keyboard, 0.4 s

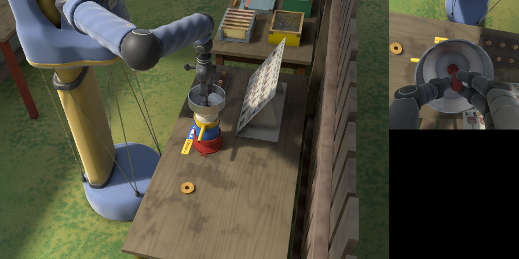R 3 1185 1419, 2 100 8, 19 -8 98, 7, tips 0 -15 175, 15 13 177, -15 16 177. Base. Camera 1507, -3 71 71, 100 4 0

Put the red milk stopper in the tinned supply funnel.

> f5 s1 x7
